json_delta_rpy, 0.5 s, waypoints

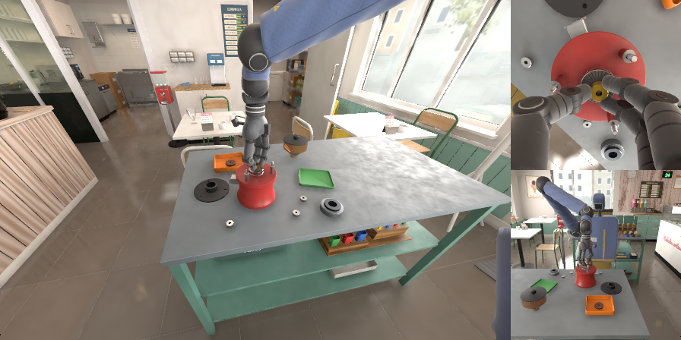R 663 -79 1004, 0 0 -100, 81 -59 0, 11, tips 0 -17 176, 15 17 178, -15 17 177. Camera 143 -15 1336, 82 -10 -57, -12 -99 0

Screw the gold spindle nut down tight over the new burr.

{"arm": {"position": {"x": 0.4, "y": 1.5, "z": 2.4}, "rotation": {"roll": 0.1, "pitch": 0.0, "yaw": -2.0}, "grip": 0.00, "thumb": {"thumb_x": 0.0, "thumb_y": 12.5, "thumb_z": -5.3}, "index": {"index_x": 0.0, "index_y": -11.5, "index_z": -4.8}, "middle": {"middle_x": 0.0, "middle_y": -10.0, "middle_z": -3.0}}}
